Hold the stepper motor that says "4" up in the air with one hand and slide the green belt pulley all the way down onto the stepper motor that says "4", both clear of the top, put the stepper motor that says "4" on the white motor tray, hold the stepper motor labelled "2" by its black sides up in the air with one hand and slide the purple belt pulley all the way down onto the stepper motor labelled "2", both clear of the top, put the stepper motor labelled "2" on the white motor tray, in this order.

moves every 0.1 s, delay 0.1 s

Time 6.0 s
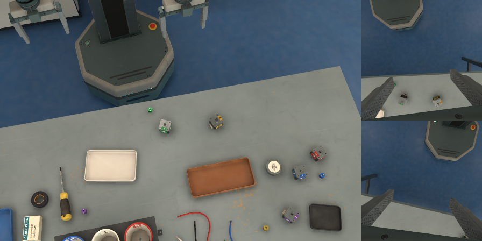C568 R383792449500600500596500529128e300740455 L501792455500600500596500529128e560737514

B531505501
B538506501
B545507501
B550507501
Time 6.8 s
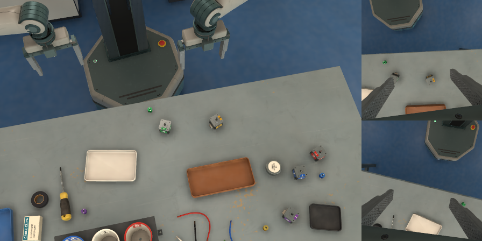C568 R401793414500600500595500530128e317740420 L519793420500600500595500530128e577737481

B556509501
B554508501
B551508501
B546507500
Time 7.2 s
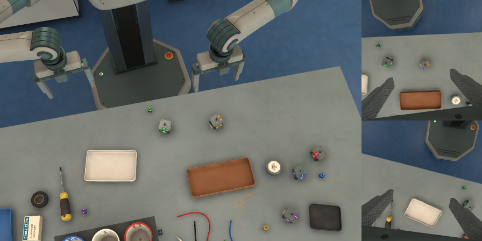C568 R411793393500600500595500530128e328740399 L529793400500600500595500530128e588736461

B541506500
B535505501
B528504501
B519503500
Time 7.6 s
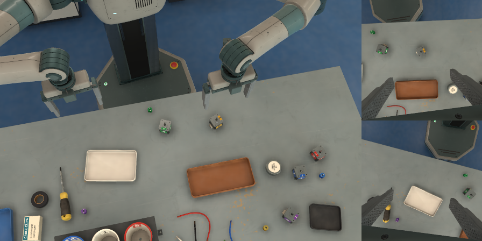C568 R418793380500600500595500530128e334740386 L536793386500600500595500530128e594736448

B511502500
hold
hold
hold
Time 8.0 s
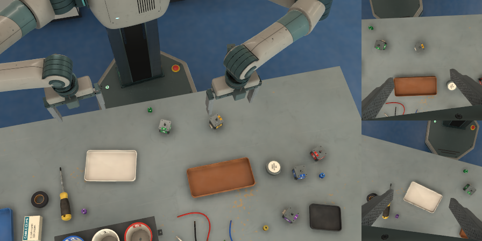C568 R419793378500600500595500530128e336739383 L537792384500600500595500530128e596736445

hold
hold
hold
hold
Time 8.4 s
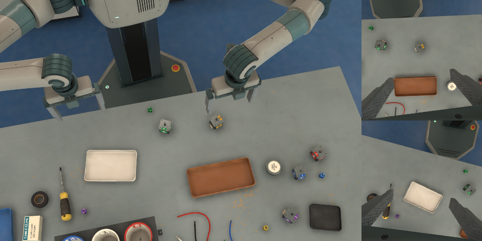C568 R419793377500600500595500530128e336740383 L537793384500600500595500530128e596737445

hold
R508507503504502501460 L490508506500498500460
R517517504510505503460 L480518509500496500460
R529529505516508504460 L467530514500493500460
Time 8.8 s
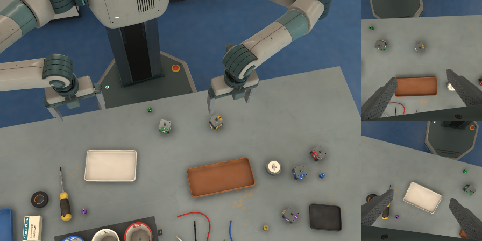C568 R421795378499600504596500529098e338740381 L535795385500600500595500532088e595737444

R537536505521510505474 L458538517500491500460
R543540506524511505500 L450543521500489500460
R546542508526512505500e551528472 L446547523500488500484
R547543508526513504500e551534475 L443548524500488501500e477521470
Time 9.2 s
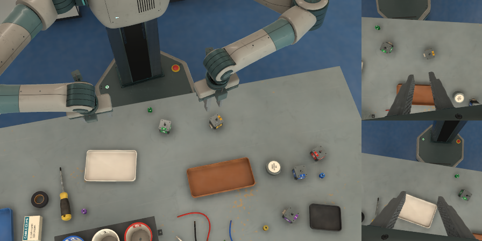C568 R434807379495596529598500518072e353748372 L521808390501600500591499542032e591742437

R548543508526513503500e549538479 L443549525500488501500e473522468
R549543507526513501500 L443549525500488501500
R549542507526513500500 L443550525500488501500
R550542507526513500500 L443550525500488501500
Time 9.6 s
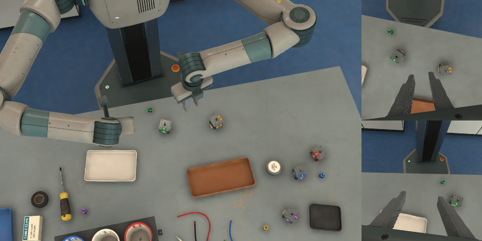C568 R449820382498583556600500504072e368760366 L503824397501600500584499554032e582749427

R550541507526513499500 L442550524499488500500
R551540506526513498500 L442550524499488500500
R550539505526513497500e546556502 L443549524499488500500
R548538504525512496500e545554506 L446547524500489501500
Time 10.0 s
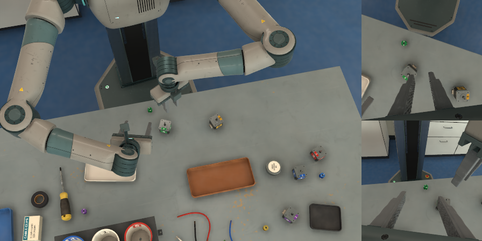C568 R465833383507563577599501490072e382777365 L485840404501600500576499565032e567760415

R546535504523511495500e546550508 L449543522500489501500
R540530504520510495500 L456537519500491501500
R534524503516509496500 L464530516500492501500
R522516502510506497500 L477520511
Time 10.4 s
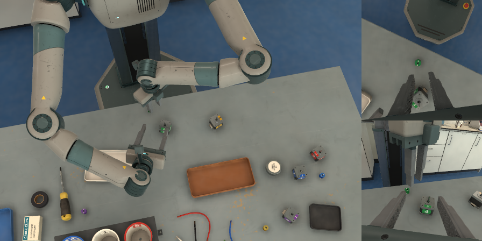C568 R478844384519542589598500479072e395792368 L470853410501600500569499572032e553772409

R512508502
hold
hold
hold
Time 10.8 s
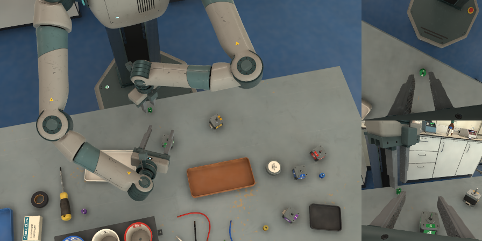C568 R481846384522538590597500476072e398795369 L467855411500600500567500574032e550775408

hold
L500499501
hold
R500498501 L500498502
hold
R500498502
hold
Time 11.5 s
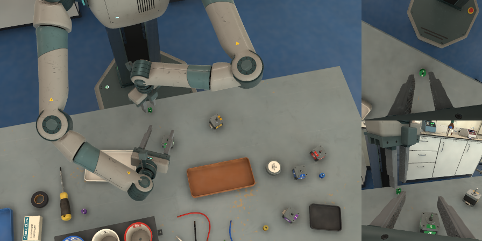C568 R481846384522538590597500476072e398795369 L467855412500600500567500574032e550775408

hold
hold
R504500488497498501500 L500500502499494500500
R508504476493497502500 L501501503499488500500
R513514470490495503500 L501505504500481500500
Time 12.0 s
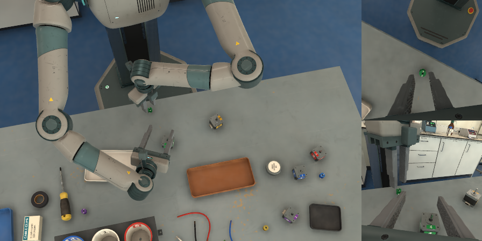C568 R481846383521539589597500477072e401794369 L467855412500600500565500576032e550775408

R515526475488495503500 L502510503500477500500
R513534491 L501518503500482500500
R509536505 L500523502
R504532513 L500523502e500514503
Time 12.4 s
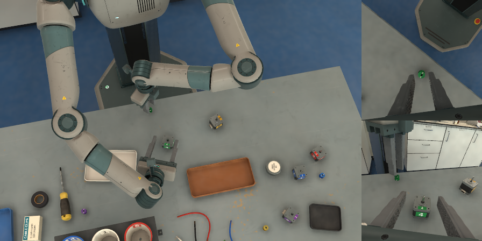C568 R486853375516549586598500481072e413795370 L467859412500600500548500588032e550780409

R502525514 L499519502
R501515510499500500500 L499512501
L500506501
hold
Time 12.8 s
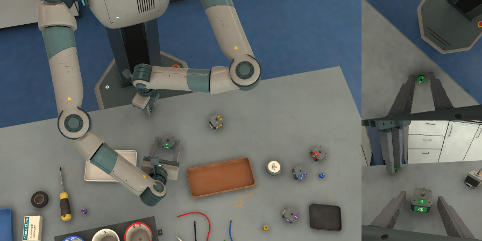C568 R486861379516550585598500482072e413798372 L467865413500600500546500589032e550783410

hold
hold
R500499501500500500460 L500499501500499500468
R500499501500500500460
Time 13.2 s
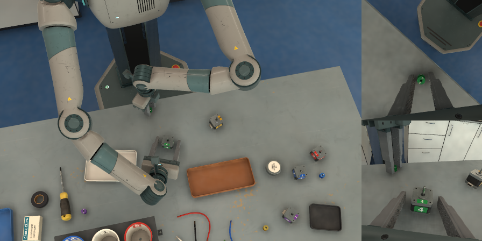C568 R486862379516550585598500482054e413798372 L467865413500600500546500589017e550783410

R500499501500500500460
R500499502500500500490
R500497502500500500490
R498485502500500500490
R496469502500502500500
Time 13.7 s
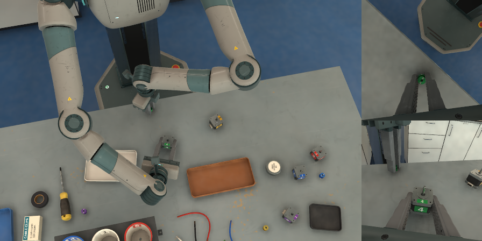C568 R486862379516550585598500482041e413798372 L467865413500600500546500589017e550783410

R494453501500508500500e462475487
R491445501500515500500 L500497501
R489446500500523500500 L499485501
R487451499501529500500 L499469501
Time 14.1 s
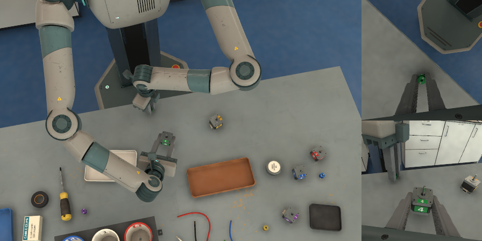C568 R485849379523551583596500473041e397790367 L467865413500600500546500589017e550782410

R487457498501535499500 L499452501
R486461497501539499500 L501442499
R486465496501542499500 L507439491
R485468495501543499500e412480525 L516444479
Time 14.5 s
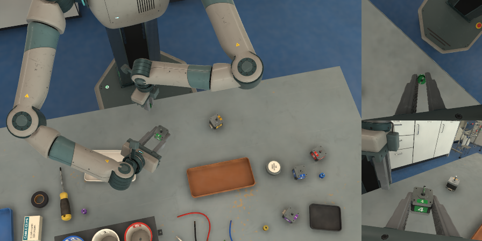C568 R481836378552551569580500440041e367785370 L467851412500600500545500589017e551772408

R484470494501544499500 L527462460
R483471493501544499500 L538481444
R485474494501539499500 L545496432
R487478495500531499500 L549503427
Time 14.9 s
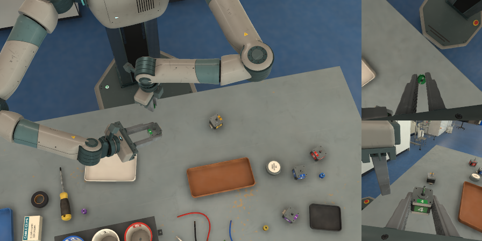C568 R476828376578551537543500410041e342776379 L475839400500600501546499589017e560764412

R492484498500519499500 L549506426e520499511
R496490500500510499500 L548507426e514499508
R499495501 L542508428
L533508433
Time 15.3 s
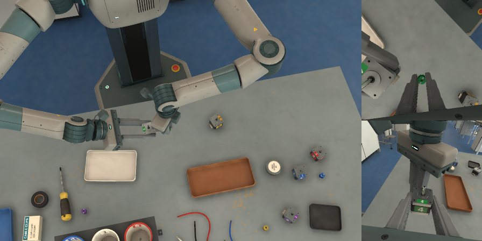C568 R473823375584550519522500402041e336770382 L490841376500600501546499589017e566764414

L511509451
L489508472
L473507493
L469504506
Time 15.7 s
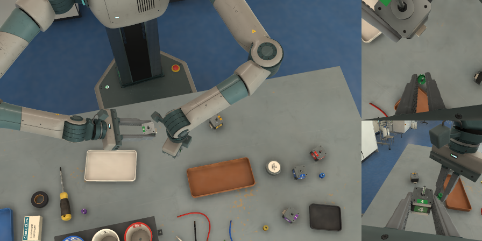C568 R473823375584550519522500402041e335770382 L494844361500600501546499589017e560766411

L477502509
hold
hold
L499499502
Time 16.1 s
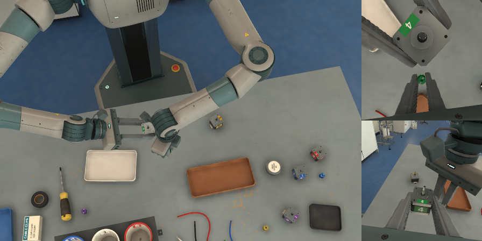C568 R473823375584550519522500402041e336770382 L487845363501600500546500589017e557766410

hold
hold
hold
hold
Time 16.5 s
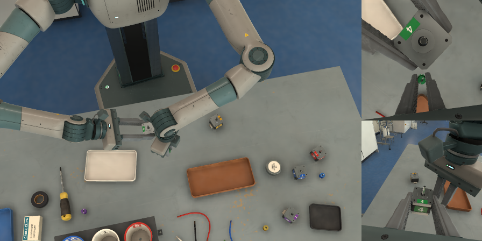C568 R473823375584550519522500402041e336770382 L487845363500600500546500589017e557766410

hold
R501499502
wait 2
R501501502500496500500 L500486501500507500500
R501503503500492500500 L500472501500515500500
R501505503500488500500 L501458501500529500500
R501505503500487500500 L501453502500541500500
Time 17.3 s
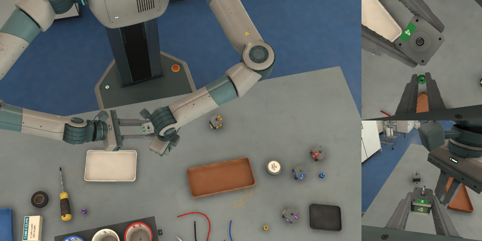C568 R473825375583550524528500404041e337773382 L487838363500600500557500582017e557762410

R501506503500486499500 L501452502500551500500
R501506503500486499500 L500454503500556500500
R500506503500486499500 L498457504500557500500
R500507502500486500500 L494461506500556500500
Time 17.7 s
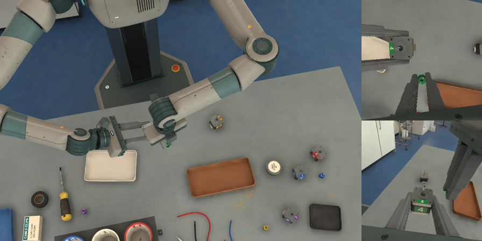C568 R473827376578550537543500410041e341778380 L486824363500600499592500538017e558754410

R500507502500486500500 L488468512500554500500
R500507502500486500500 L480476517500552500500
R500506502500486500500 L472485524500548499500
R499506502500486500500 L466494528500543500500
